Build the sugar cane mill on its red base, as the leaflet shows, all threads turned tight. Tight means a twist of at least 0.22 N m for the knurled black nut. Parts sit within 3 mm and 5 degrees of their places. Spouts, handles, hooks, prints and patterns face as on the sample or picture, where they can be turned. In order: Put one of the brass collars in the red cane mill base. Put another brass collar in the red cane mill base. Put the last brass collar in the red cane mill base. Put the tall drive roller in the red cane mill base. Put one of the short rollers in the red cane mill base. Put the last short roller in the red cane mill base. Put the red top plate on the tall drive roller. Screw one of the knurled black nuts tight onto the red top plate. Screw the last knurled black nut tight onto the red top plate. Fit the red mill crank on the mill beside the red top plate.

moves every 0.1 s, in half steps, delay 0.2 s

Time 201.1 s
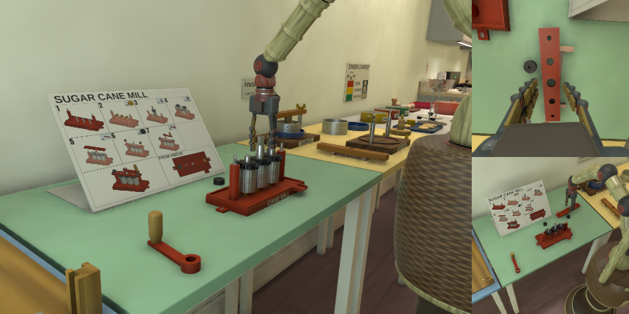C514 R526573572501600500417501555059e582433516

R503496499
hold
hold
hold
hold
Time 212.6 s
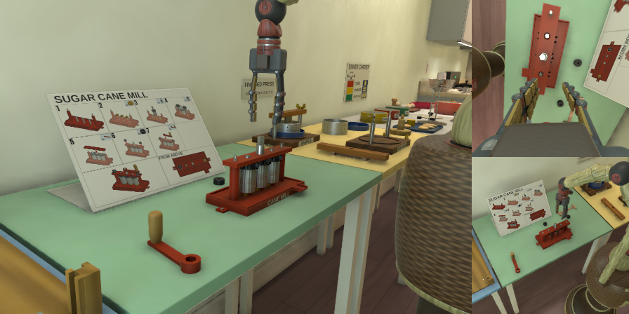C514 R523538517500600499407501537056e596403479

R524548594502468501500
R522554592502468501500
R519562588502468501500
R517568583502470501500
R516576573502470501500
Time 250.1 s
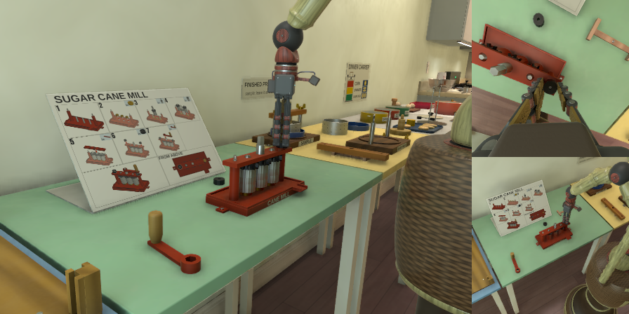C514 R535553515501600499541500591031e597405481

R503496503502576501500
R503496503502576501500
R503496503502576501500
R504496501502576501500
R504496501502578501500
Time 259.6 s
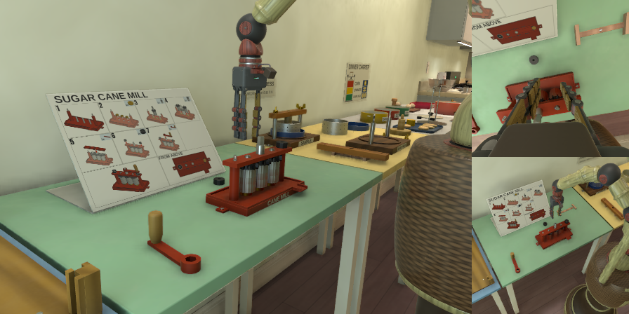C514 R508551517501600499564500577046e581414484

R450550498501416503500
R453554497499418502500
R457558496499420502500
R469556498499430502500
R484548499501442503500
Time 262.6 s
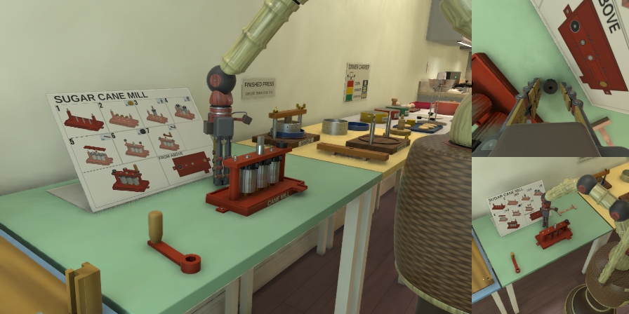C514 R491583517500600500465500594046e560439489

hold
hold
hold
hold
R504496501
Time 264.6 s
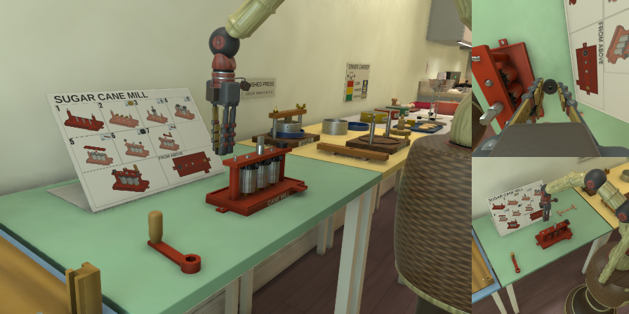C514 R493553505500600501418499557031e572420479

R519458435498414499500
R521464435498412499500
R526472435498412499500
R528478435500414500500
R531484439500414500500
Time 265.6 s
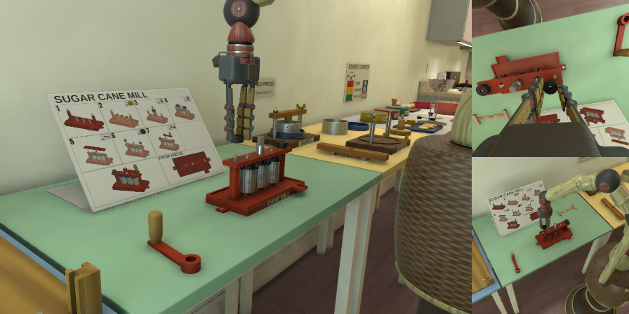C514 R504543475500600500438500422031e585407463

R509508490498466499500
R505502497498484499500
R502498501500494500500
hold
R504496499
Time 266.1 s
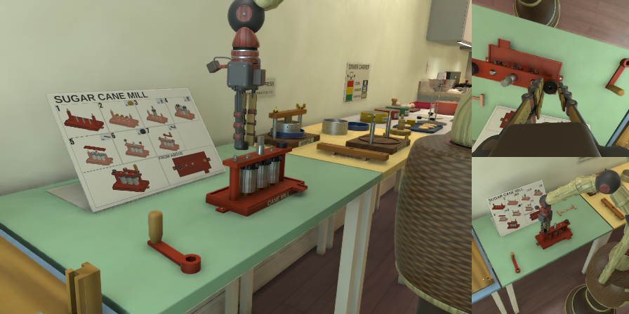C514 R506545472501600500463500407031e585407462

hold
hold
hold
hold
hold
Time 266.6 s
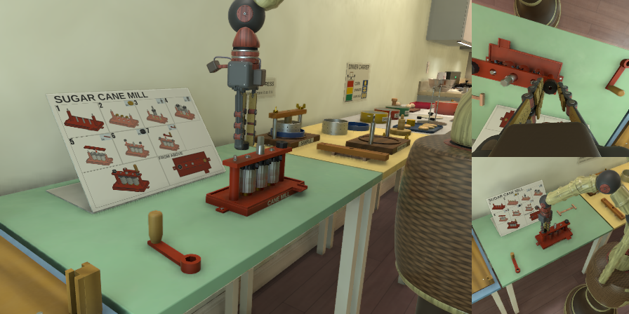C514 R506545472501600500463500407031e585407462

hold
R502498501
R500498500
R497500501
R495500503
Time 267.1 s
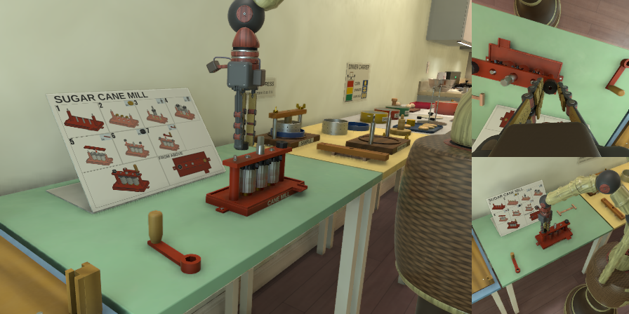C514 R505545472501600500463500407031e585407462

R494502504
R494502504
R494502504
R495502503
R497504503
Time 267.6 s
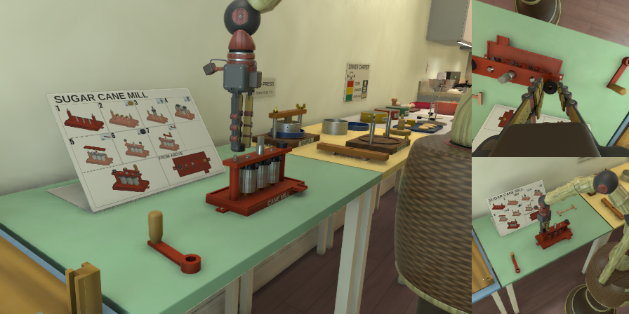C514 R503547473501600500463500407031e582409462

R497506501
R499506502
R502508501
R504508501
R504508499
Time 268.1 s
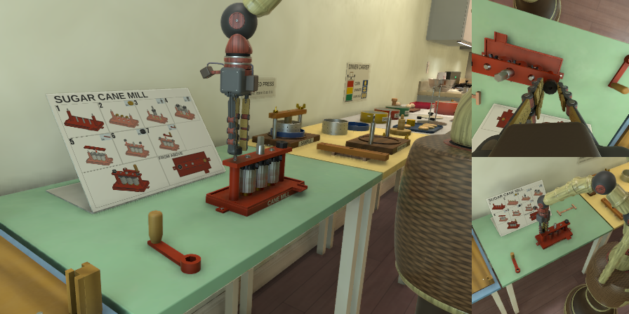C514 R502550473501600500463500407031e580410463

R504506499
R503506499
R502506501
hold
R504500501
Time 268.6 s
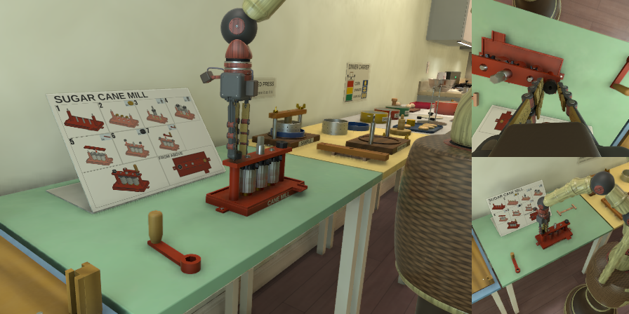C514 R502552473501600500463500407031e579412463

hold
hold
R502498501499524502500
R502498501499554502500
R502498501499580502500
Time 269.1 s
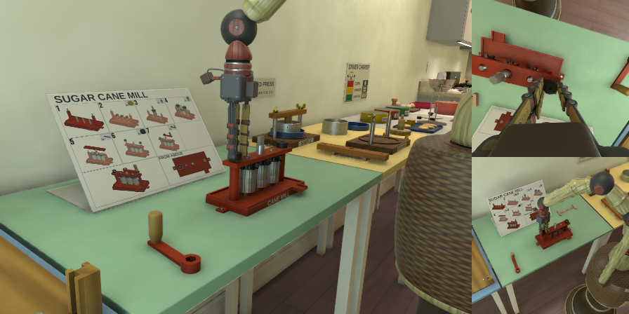C514 R502552473501600500458500409031e579412463

R502498501499596502500
R502498501499602502500
R504498501499604502500
R504498501499606502500
R504498501500606500500
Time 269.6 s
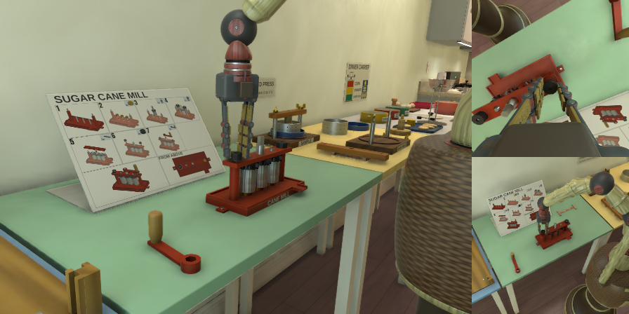C514 R502552473501600500402501481031e579412463

R504498501502604501500
R504498501502604501500
R504498501499606502500
R504498499501606503500
R504498499502604501500
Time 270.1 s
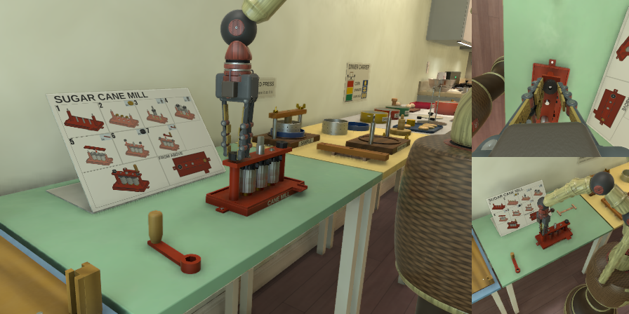C514 R502552473501600499422501563031e579412463

R504498499500604500500
R504498499500606500500
R504498499502606501500
R504498499500604500500
R504498499500604500500
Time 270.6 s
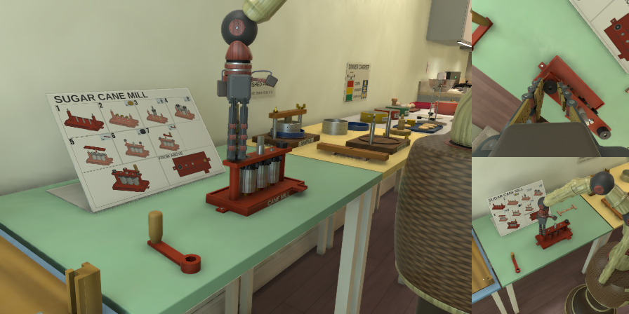C514 R502552473500600499516500599031e579411463

R504498499500606500500
R504498499500606500500
R504498499500606500500
R503498499500604500500
R503498499501604498500
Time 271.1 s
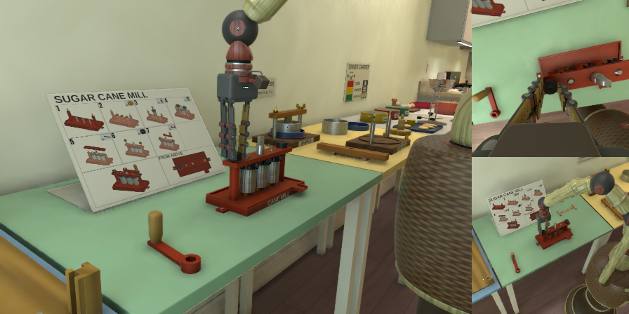C514 R502552473500600500590500543031e579411463

R503498499500606500500
R503498499500606500500
R503498499500604500500
R503498499500604500500
R503498499498606499500
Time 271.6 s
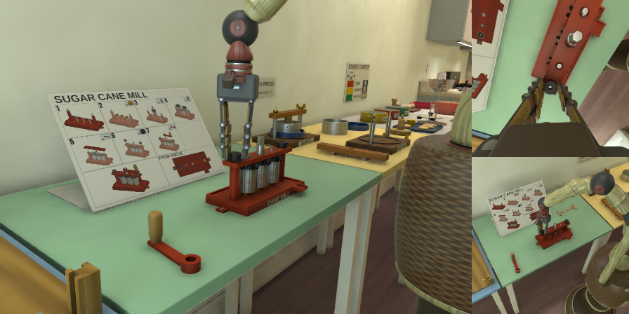C514 R502552473500600500591500459031e579411463

R503498499498606499500
R503498499498602499500
R503498499498588499500
R503498499498568499500
R502498501498538499500
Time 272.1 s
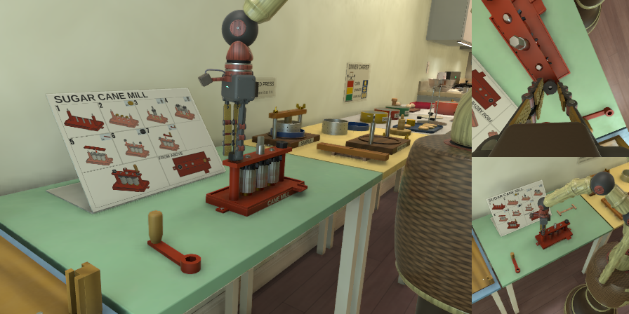C514 R502552473500600500524500403031e579412463

R502498501498514499500
hold
hold
R502498501498500499510
hold
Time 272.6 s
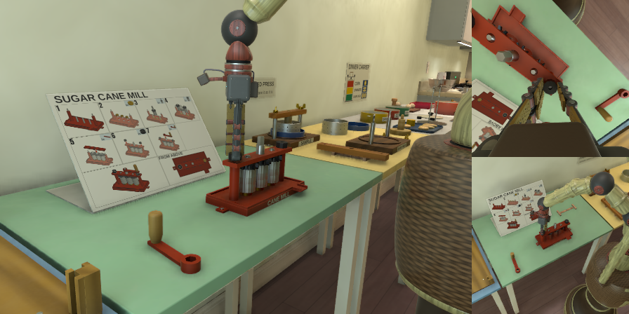C514 R502552473500600501506500400031e579412463

hold
hold
R502496501
hold
R504494499499494502500
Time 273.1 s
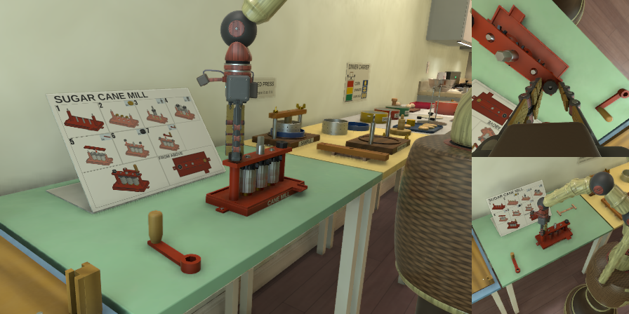C514 R502553473501600500506500400041e579412463

R504496499499474502500
R504496499500448500500
R503496499500422500500
R503496499500404500500
R504496501500396500500
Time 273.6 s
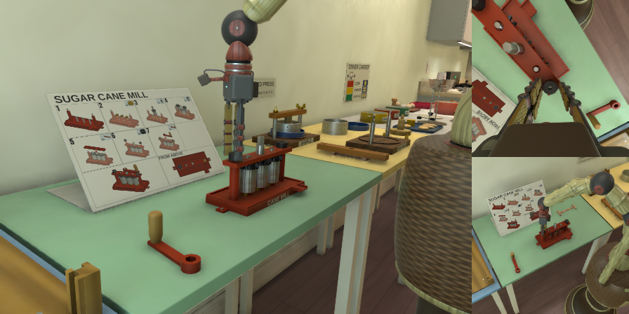C514 R502553473500600500540500408041e579412463

R504496501500394500500
R504496501500394500500
R504496499500394500500
R504496499500394500500
R502498501500394500500
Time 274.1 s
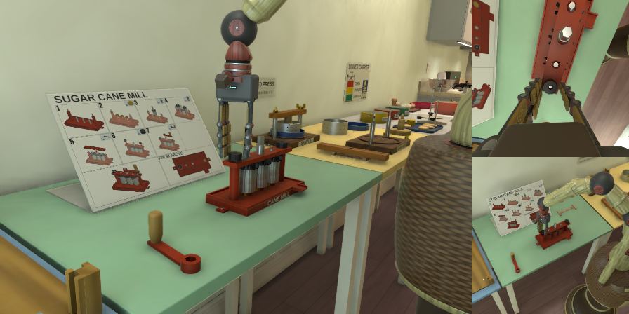C514 R502552473501600500598499481041e579412463

R502498501500394500500
R504496501500394500500
R504496499500394500500
R504496499500394500500
R504496501500394500500
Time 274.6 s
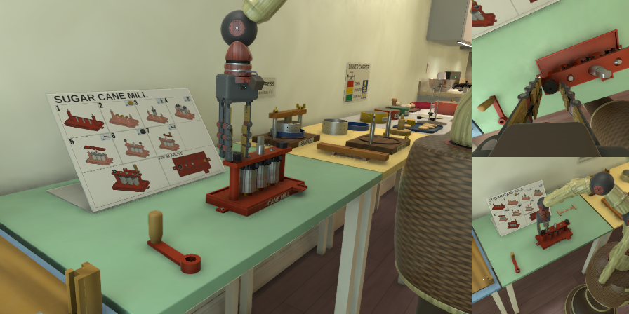C514 R502553473501600500564499577041e579412463

R502496501500394500500
R502496501498394499500
R504496501500394500500
R504496501500394500500
R504496499500394500500
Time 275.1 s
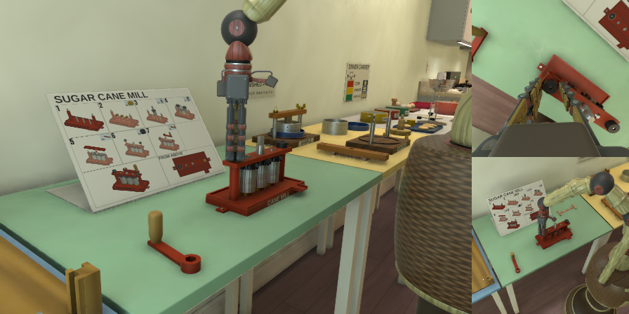C514 R502552474501600500482500598041e579412463

R503496499500394500500
R502498501500394500500
R502498501500394500500
R502496501500394500500
R502496501499394502500
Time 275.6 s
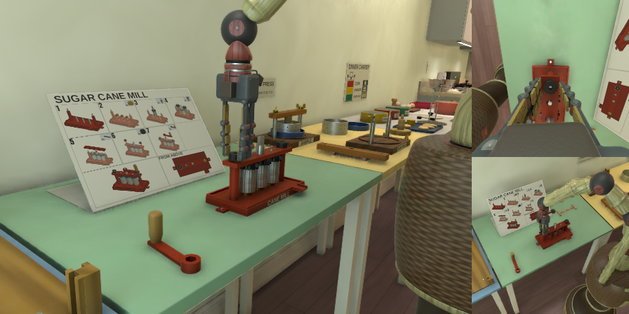C514 R502553473501600500409501541041e579412463

R504496499499394502500
R504496499500394500500
R503496499500394500500
R503496499500394500500
R504498501500396500500
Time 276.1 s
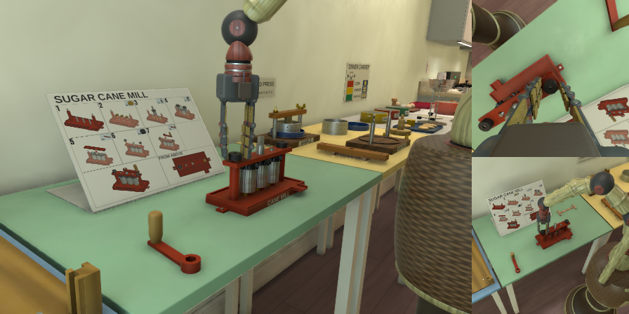C514 R502552473500600500415500448041e579412463

R504496501500412500500
R504496499500432500500
R503496499500462500500
R503496499500486500500
hold
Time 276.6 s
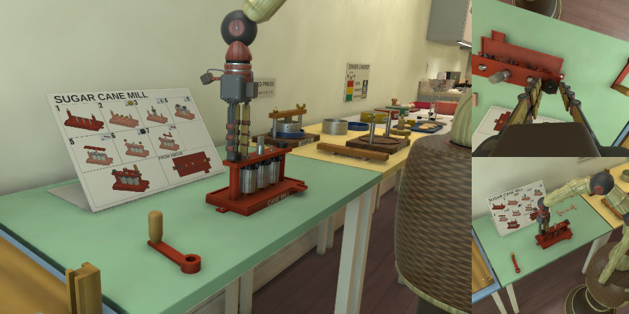C514 R502553473501600500469500405041e579412463

hold
R504496501499500502483
hold
hold
hold
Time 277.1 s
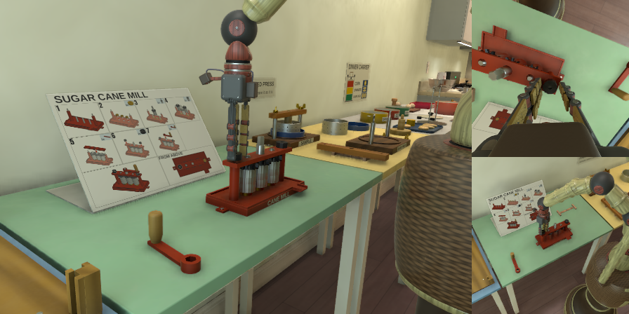C514 R502552473500600500470500405037e579411463

hold
hold
hold
hold
R503498499500506500500
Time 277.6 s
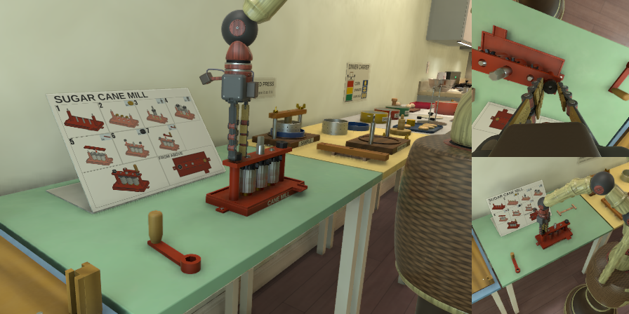C514 R502552473500600500470500405031e579411463

R503498499500526500504
R504498501500552500500
R504498501500578500500
R504498501500596500500
R504498501500604500500
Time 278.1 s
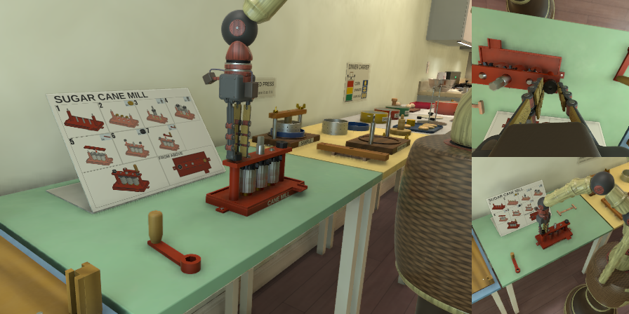C514 R502552473500600500432500427031e579412463

R504498501500606500500
R504498499500606500500
R504498499500606500500
R504498499500606500500
R504498499500606500500
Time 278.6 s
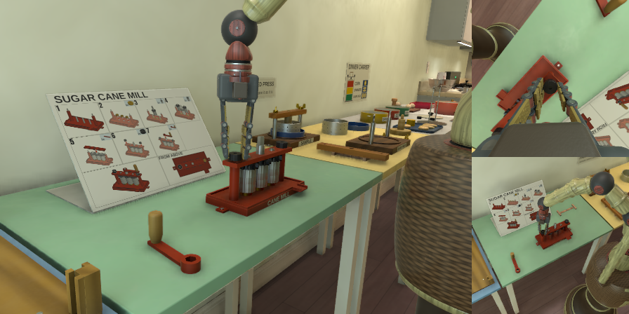C514 R502552473500600500401500515031e579412463

R504498499500606500500
R504498499500608500500
R504498499500608500500
R504498499500606500500
R504498499500606500500
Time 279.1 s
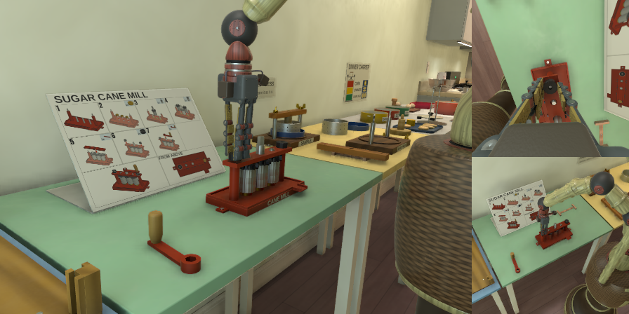C514 R502553473500600500457500590031e579412463

R504498499500606500500
R504498499500606500500
R504498499500606500500
R503498499500606500500
R503498499500606500500
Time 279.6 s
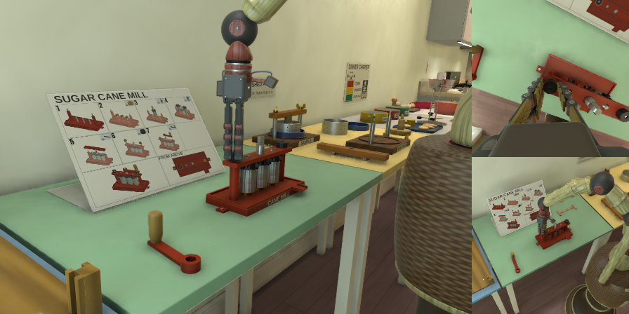C514 R502553473500600500541500591031e579412463

R503498499500606500500
R503498499500606500500
R503498499500606500500
R503498499500606500500
R503498499500606500500
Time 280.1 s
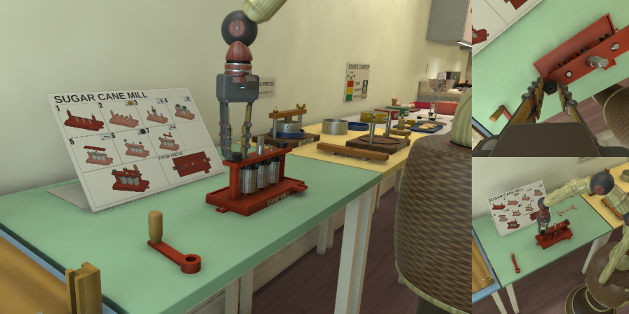C514 R502553473500600500600500508031e579412463

R503498499500606500500
R503498499500608500500
R502498501500608500500
R502498501500606500500
R502498501500602500500
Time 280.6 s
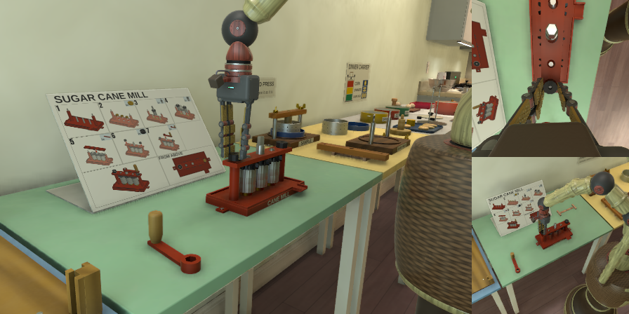C514 R502553473500600500569500428031e579412463

R502498501500588500500
R502498501500570500500
R502498501500540500500
hold
hold
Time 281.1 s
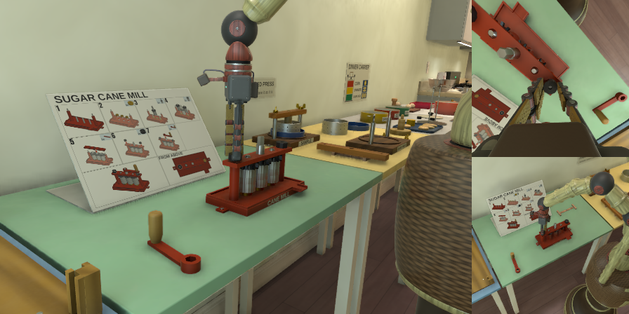C514 R502553473500600500507500400031e579412463

hold
R503498499500500500510
hold
hold
R504496501
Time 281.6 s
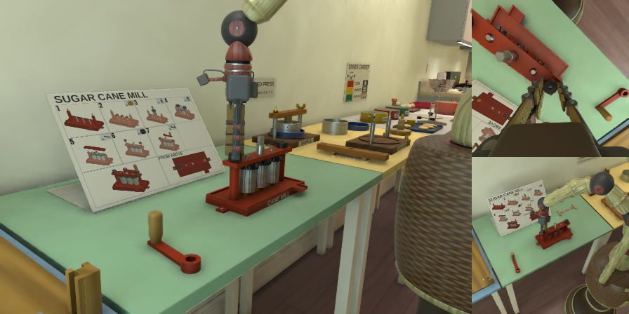C514 R502553473500600500505500400032e579412463

R504494501
hold
R502496501500486500500
R502496501500460500500
R503496499500434500500
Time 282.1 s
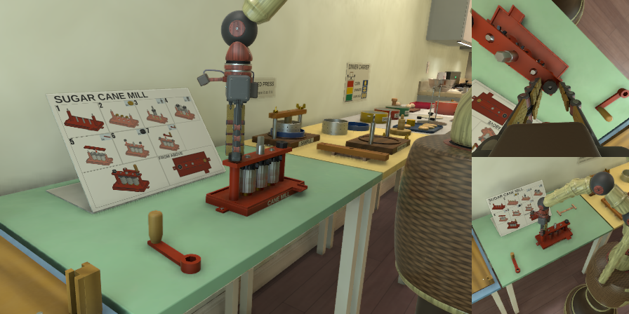C514 R502553473501600500509500400041e579412463

R504496499500412500500
R504496499500398500500
R504496501499394502500
R504496501499394502500
R504496501500394500500
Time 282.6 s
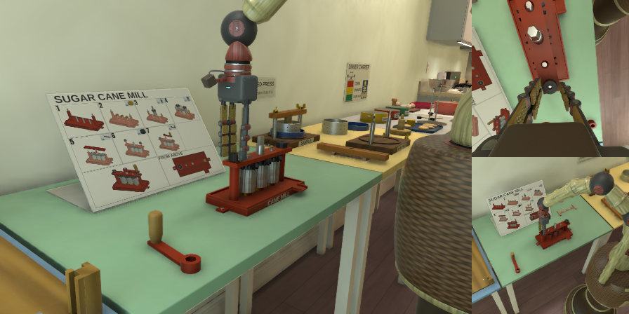C514 R502553473500600500578500437041e579412463

R504496499501394498500
R503496499500394500500
R502498501500394500500
R504496501500394500500
R504496501500394500500
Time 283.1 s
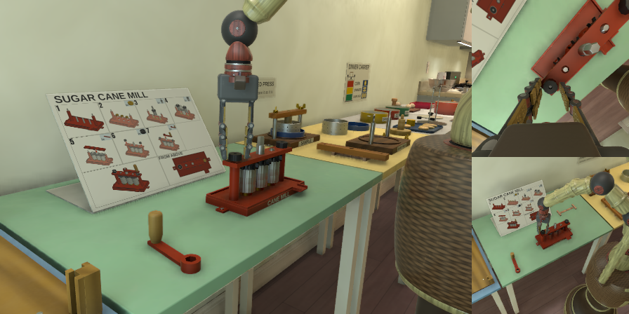C514 R502553473500600500596500528041e579412463

R504496501500394500500
R504498501500394500500
R504496499500394500500
R503496499500394500500
R502496501500394500500
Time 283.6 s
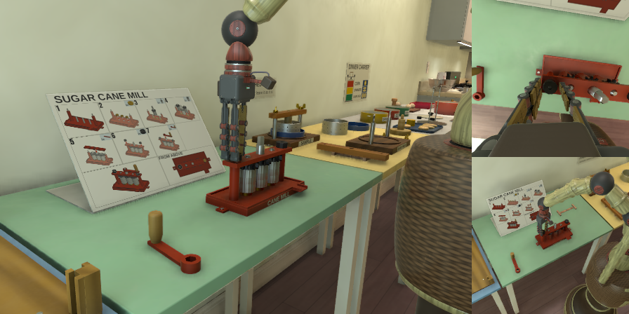C514 R502553473500600500531500595041e579412463

R502496501500394500500
R504496501500396500500
R504496501500394500500
R504498501500394500500
R503498499500394500500
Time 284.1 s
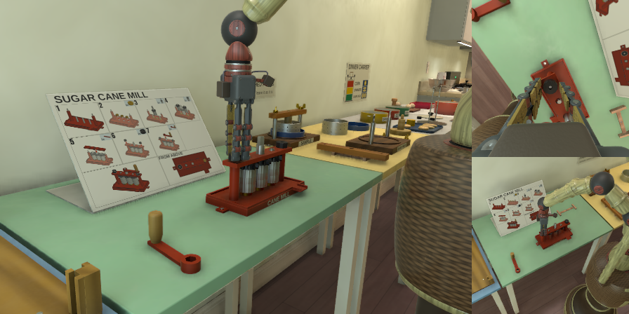C514 R502553474501600500439500579041e579412463

R503496499500394500500
R502496501499394502500
R502496501499394502500
R504496499500394500500
R504496499500394500500
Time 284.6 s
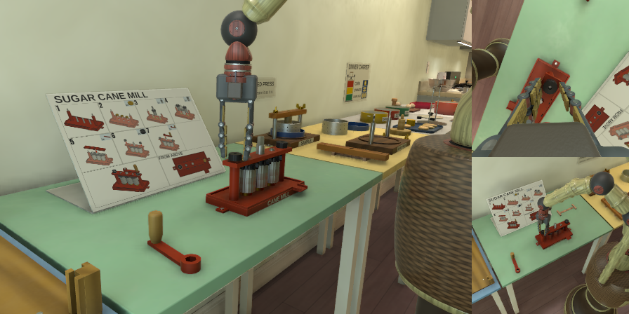C514 R502553474500600500400500494041e579412463

R503496499500394500500
R502496501500394500500
R502496501500404500500
R504498499499420502500
R504496499499446502500
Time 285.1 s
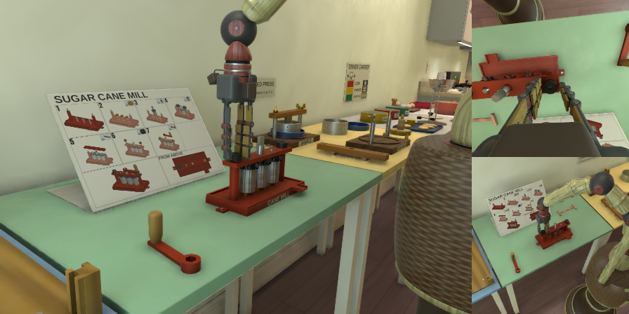C514 R502553473501600500453500412041e579412463

R504496499500476500500
hold
hold
R502496501
R502496501500500500483
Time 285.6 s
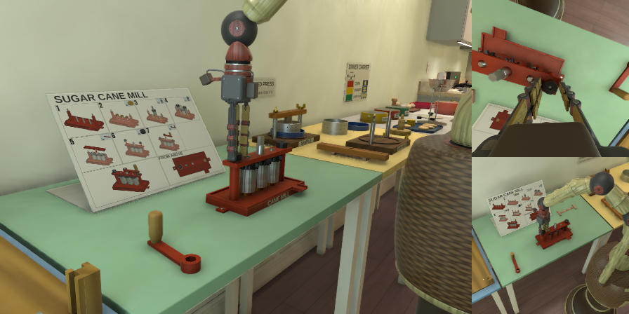C514 R502553473501600500469500405041e579412463

hold
hold
hold
hold
hold
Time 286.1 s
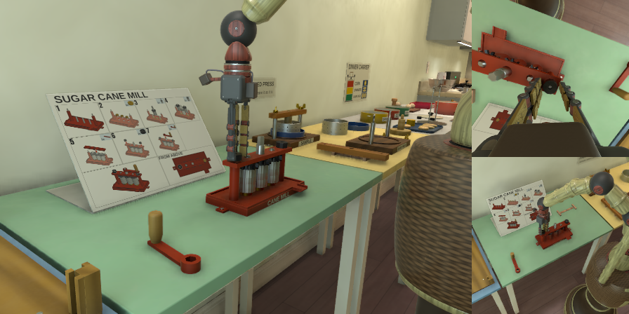C514 R502553473501600500469500405035e579412463

hold
hold
hold
hold
R504496499500514500504
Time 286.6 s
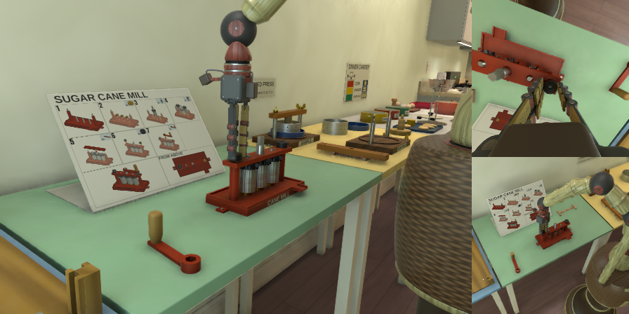C514 R502553473501600500469500405031e579412463

R504496499500538500500
R504496499500566500500
R504496499500588500500
R504496499500602500500
R504496499500606500500
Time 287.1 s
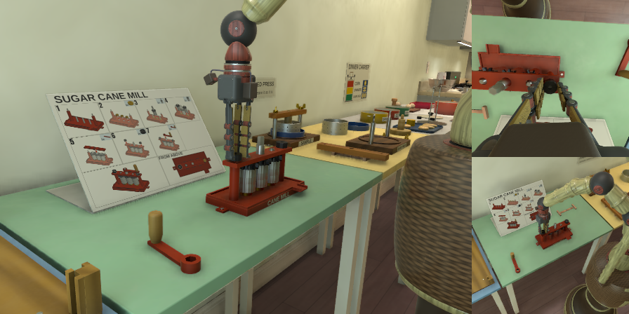C514 R502553473501600500431500427031e579412463

R504496499500606500500
R504496499500606500500
R504496499500606500500
R504496499500606500500
R504496499500606500500
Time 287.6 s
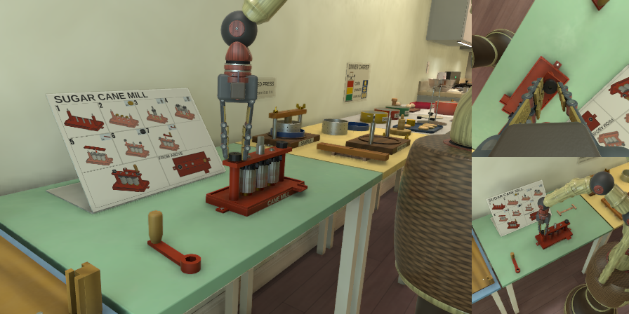C514 R502553474500600500401500516031e579412463

R504496499500606500500
R503496499500606500500
R503496499500606500500
R503496499500606500500
R503496499500606500500
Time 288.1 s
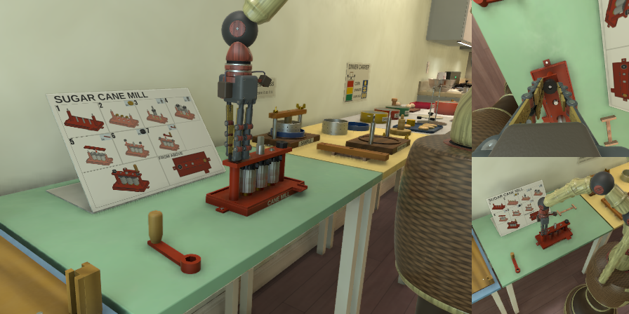C514 R502553474500600500457500590031e579412463

R503496499500606500500
R503496499500606500500
R503496499500606500500
R503496499500606500500
R503496499500606500500
